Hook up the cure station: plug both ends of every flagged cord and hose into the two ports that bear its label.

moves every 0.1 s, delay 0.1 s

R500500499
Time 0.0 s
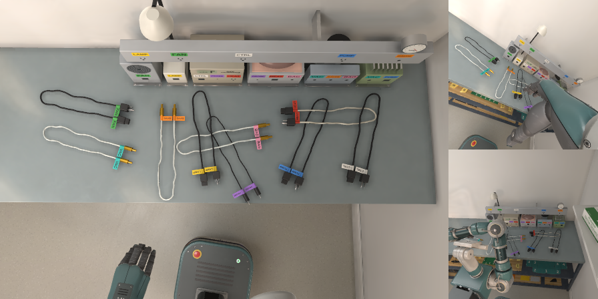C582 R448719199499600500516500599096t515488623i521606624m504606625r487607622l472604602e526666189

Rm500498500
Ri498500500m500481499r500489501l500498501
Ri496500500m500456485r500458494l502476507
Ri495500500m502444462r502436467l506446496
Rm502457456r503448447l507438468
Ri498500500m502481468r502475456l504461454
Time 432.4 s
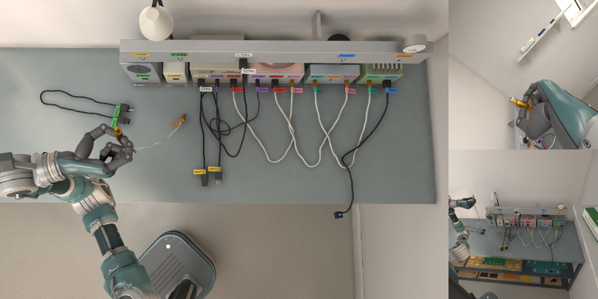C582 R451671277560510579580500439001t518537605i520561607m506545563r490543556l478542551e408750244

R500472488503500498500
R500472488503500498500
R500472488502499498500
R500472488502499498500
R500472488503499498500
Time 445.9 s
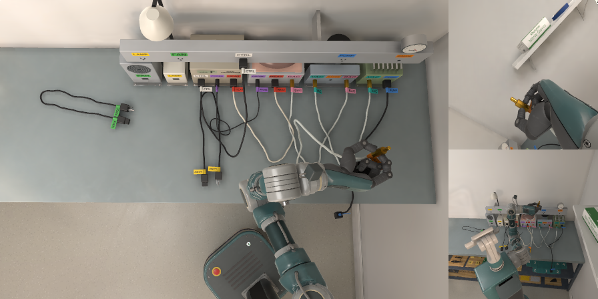C582 R585683272567514573574500433003t520535606i518561607m506546562r490544555l478542550e528759248

R519523502495500505500i501494497
R519523502495500505500e509510497
R519523502494500505500i501493497e509510497
R519523503494500505500t500507497e507509497
R519523502495499505500t500508496m500499501e506508496
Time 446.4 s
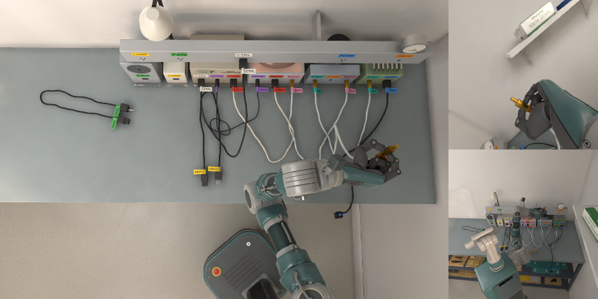C582 R596696274565527571574500433003t520535606i518561607m506546562r490544555l478542551e532765246

R519523502495499505500e506508496
R519523502494500506500e506507497
R520525503494500506500t500507497
R521526504494500506500
R523527505493499506500t500508496
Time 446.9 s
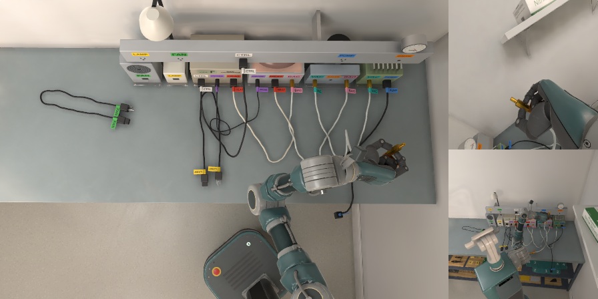C582 R607710277560541568575500434002t519535606i518561607m506545563r490544555l478542551e535769244

R524528507492498506500t501510495i502491496
R524529513492495506500t501512494i502489495
R524529520492492507500t501513493i502488494
R524529524491490507500t501515492i502486492e513499504
R524529527490489507500t501516490i503485491e516498506
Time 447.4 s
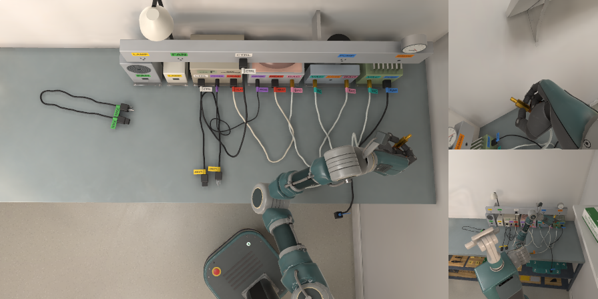C582 R619727285548558566581500441002t519536606i518561607m506545563r490544555l478542551e539771244

R524529528490488506500
R524529528490488506500t502516491
R525530529489488506500i501484491
R526531531488487505500
R525531532488487504500
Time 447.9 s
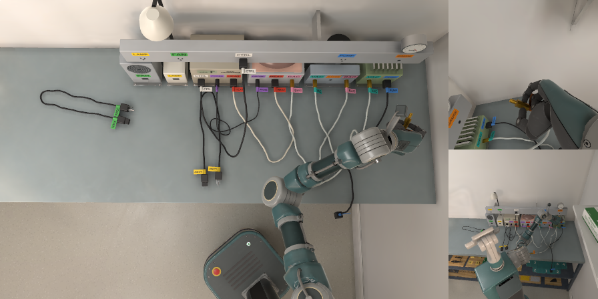C582 R633746303525577559592500462001t519537605i521561607m506545563r490544555l478542551e550768248

R522529532488486504500
R515523532488485502500
R509518532488485501500
R506516532488485500500
R505514534489485499500
